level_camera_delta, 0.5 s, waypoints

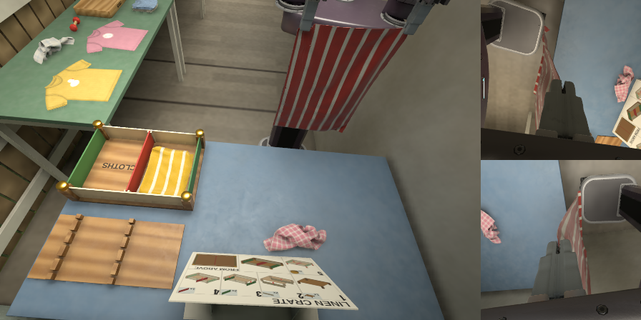R 207 305 678, -2 100 -8, 5 8 100, 2. L 505 291 667, -1 100 -9, -4 -9 -99, 2. Base. Camera 1644, 5 83 55, 100 -6 0

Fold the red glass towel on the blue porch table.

R500554499500500500498 L500554499500500500503 B500500500
